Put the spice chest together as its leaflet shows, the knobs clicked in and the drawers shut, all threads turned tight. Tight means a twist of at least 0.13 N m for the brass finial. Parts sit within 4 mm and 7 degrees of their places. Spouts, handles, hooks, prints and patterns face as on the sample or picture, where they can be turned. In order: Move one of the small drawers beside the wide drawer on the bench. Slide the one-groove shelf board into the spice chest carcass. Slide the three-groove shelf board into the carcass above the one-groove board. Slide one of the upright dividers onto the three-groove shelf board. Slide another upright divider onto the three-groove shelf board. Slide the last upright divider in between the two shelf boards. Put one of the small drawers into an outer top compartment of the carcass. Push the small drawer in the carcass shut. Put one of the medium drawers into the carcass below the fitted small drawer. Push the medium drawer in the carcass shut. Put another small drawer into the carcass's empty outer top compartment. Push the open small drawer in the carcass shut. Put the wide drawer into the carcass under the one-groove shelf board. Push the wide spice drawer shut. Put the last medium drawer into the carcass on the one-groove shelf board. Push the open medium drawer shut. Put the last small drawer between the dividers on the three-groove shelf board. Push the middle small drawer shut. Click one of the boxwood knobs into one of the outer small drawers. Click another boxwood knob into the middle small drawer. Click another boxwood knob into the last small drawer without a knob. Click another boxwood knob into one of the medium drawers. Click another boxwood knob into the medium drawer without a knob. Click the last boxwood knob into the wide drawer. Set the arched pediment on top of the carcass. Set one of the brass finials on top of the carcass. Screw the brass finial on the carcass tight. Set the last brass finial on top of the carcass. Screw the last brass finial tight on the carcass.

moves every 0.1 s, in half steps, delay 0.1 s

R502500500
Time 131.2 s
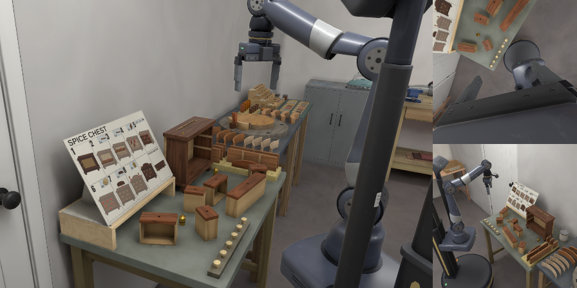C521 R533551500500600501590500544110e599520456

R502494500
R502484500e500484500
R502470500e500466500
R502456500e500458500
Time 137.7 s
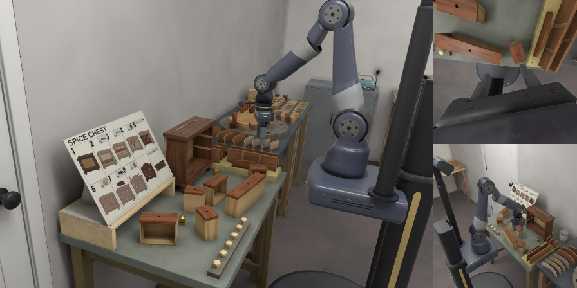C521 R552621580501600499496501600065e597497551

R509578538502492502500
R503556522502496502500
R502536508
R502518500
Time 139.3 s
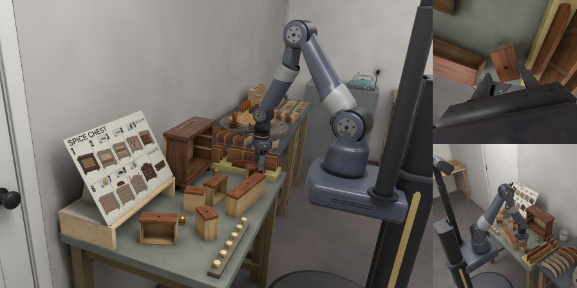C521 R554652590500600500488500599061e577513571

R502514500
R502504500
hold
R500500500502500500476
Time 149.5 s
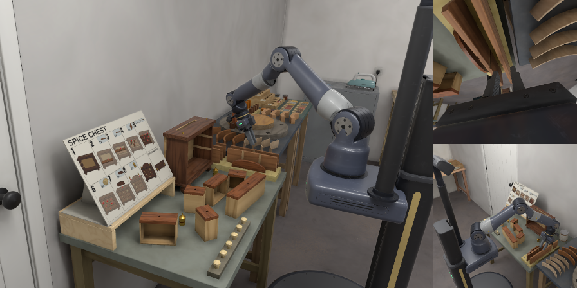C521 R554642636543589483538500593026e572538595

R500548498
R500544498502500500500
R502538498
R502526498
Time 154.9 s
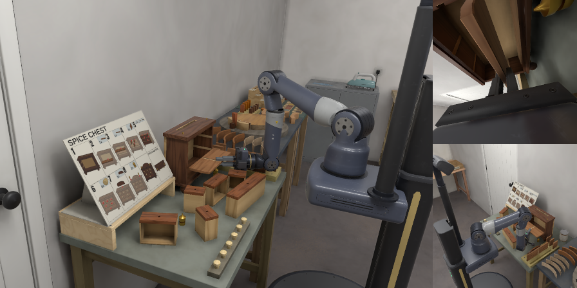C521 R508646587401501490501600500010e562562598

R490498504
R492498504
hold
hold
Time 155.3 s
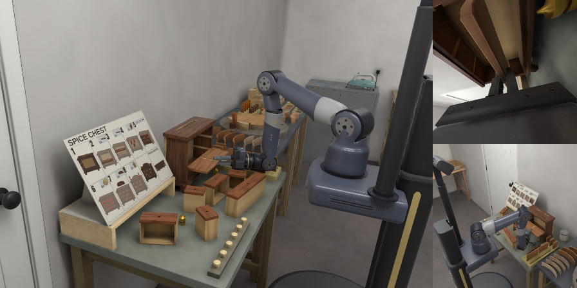C521 R506646588401500490500600500010e561562597

R498498500500500500500
hold
R496498502
R476498511
R453498520
R437498526
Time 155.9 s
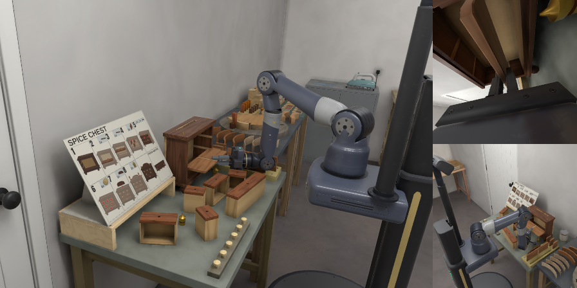C521 R503646589401500489500600500010e560562597

R431498528
R441498524
R459498517500502500510
R476498509
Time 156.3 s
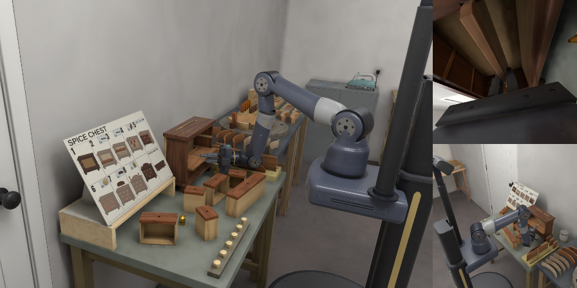C521 R491646594401500489500600500010e557562594

hold
R500500500
R506500500
R520500493
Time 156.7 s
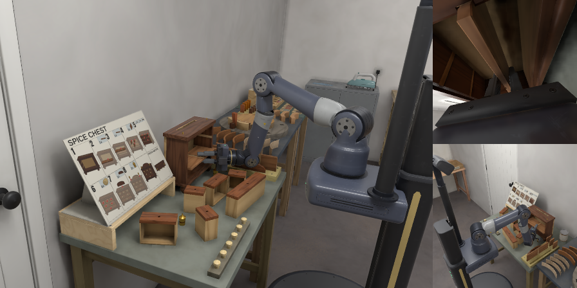C521 R489646595401500490500600500020e556562593

R535500485
R543498482
R541498485
R526498489
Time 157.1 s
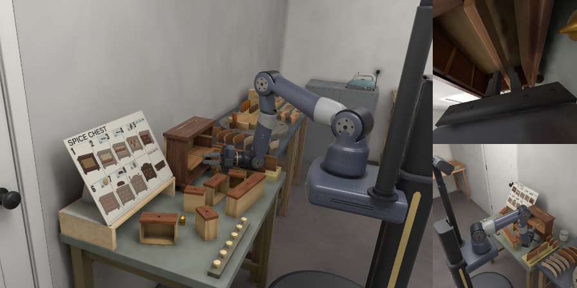C521 R496646592401500490500600500020e558562594

R508498496
hold
R502498500500500500480
hold
hold
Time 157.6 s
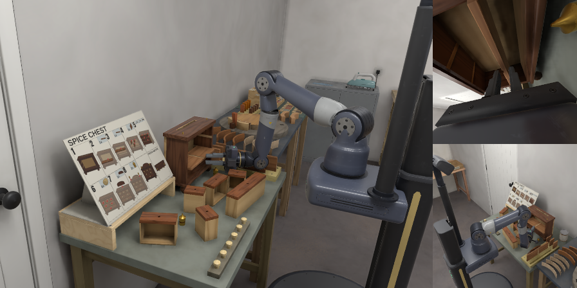C521 R498646591401500490500600500019e559561595

hold
hold
hold
R498498500
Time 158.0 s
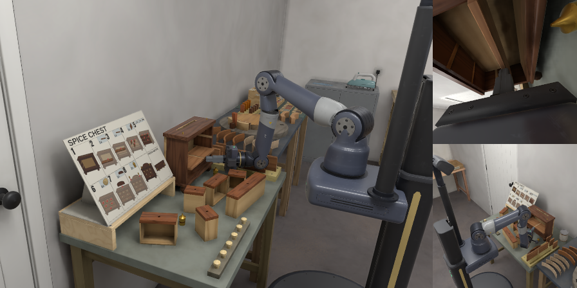C521 R498646591401500490500600500000e559561595

R488498504
R476498509
R476498509
R482498507
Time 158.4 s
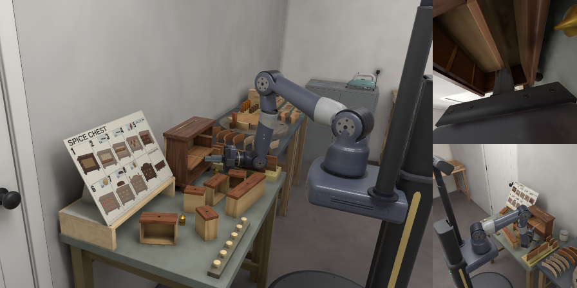C521 R496646592401500490500600500000e558562594

R484498507
R484498507
hold
hold
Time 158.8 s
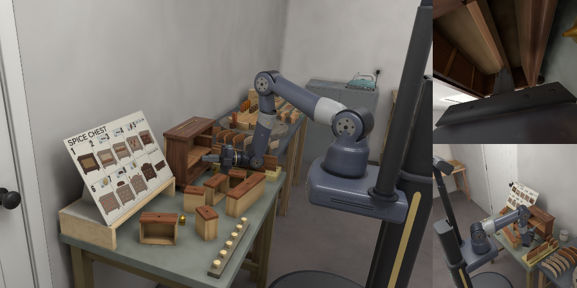C521 R494646593401500489501600500000e557562594

R486498506
R484498507
R482498507
R480498509
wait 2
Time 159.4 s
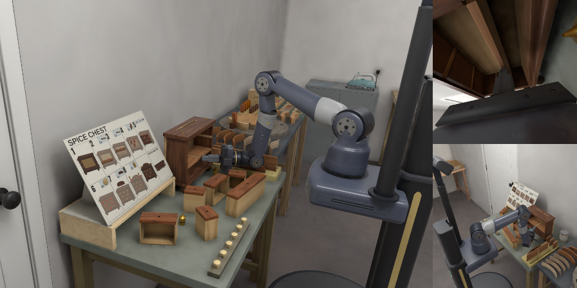C521 R494646593401500489501600500000e557562594

R478498509
R476498511
R474498511
R472498513
hold
R472498513502502500500
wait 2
R494498502
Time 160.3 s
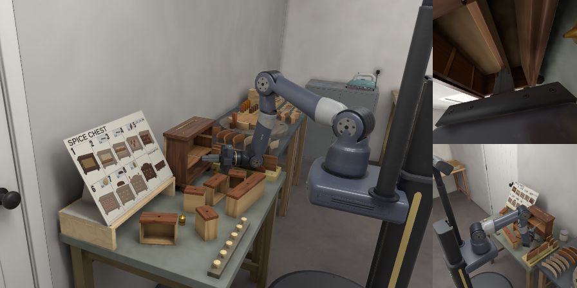C521 R494646593401501488501600500000e558562594

R516498497502502498510
R546494498501490486506
R566488506505480474509
R571484519515472461500
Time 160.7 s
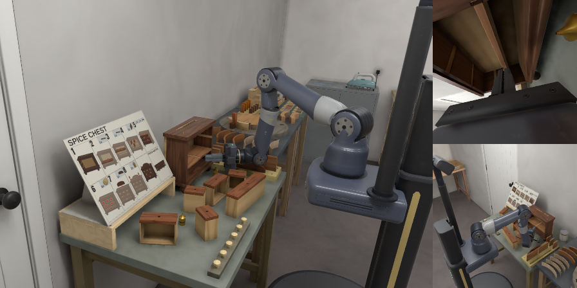C521 R497646593401505486505600501002e560559596

R567486530522466453504
R563488534530466451500
R563488534536466451503
R565490530538468453500
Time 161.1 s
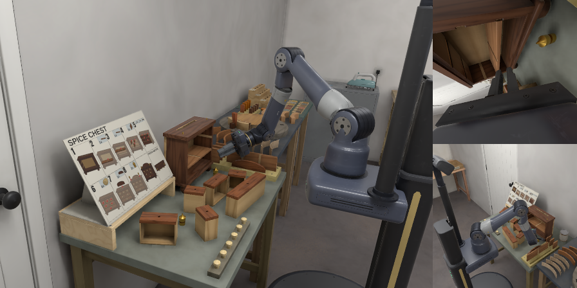C521 R513643600416543467537590525014e576539599

R569492530540466455500
R571492533540464457500
R571492539538466457506
R574490545540466455500
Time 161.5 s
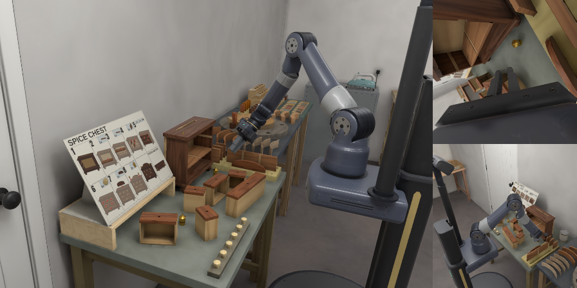C521 R528641607444577468551562559019e584524592

R570488548540466457503
R570486552540466455500
R566488554538470455500
R558494552535474459500
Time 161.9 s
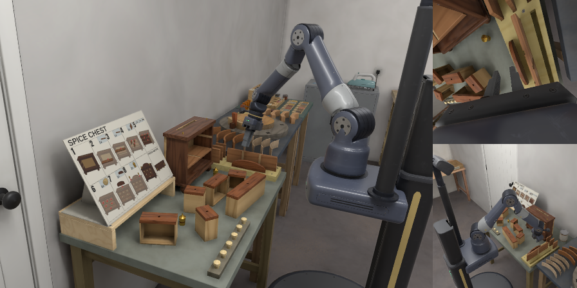C521 R541639617475595482548529583023e587516585

R550504542529478465500
R529516523517488479500
R510524510508494492503
R502520500
